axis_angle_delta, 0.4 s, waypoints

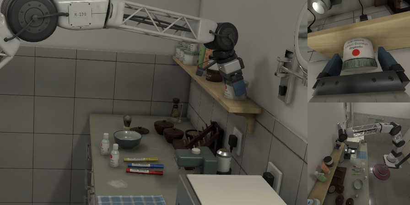R 1093 320 371, 42 -1 -91, 1 100 0, 94. Camera 546 -1101 713, 18 95 -27, 98 -16 9

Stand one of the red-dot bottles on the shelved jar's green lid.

position: -13.4 1.6 1.5
